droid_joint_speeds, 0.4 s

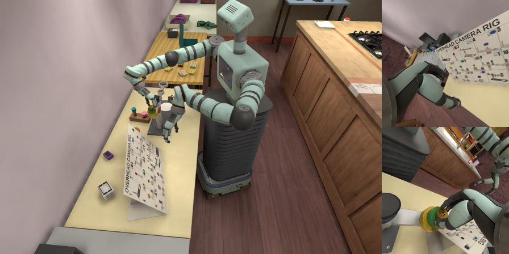R joints 86 17 -54 42 147 -116 -47, 532 12 1037, -1 1 -100, -60 80 1, 26, tips 13 19 104, 18 58 106, 4 59 105. L joints 83 76 -71 120 102 -119 139, 477 298 1069, -5 5 -100, -77 -64 1, 59, tips 13 -3 105, 18 -75 105, 3 -75 106. Torso joints 290. Base. Camera 570 947 1762, -20 -68 -70, -96 28 -1

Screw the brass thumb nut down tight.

[-0.28, 0.50, -0.05, 1.07, -0.73, 1.16, 0.91, 0.71, -0.002, -0.006, 0.000, 0.000, -0.001, 0.000, -0.001, -0.015, 0.003, 0.00, 0.00, 0.00, 0.00, 0.00, 0.00, 0.00, 0.26, 0.000, 0.000, 0.000, 0.000, 0.000, 0.000, 0.000, 0.000, 0.000, 0.000, 0.000, 0.000, 0.000]
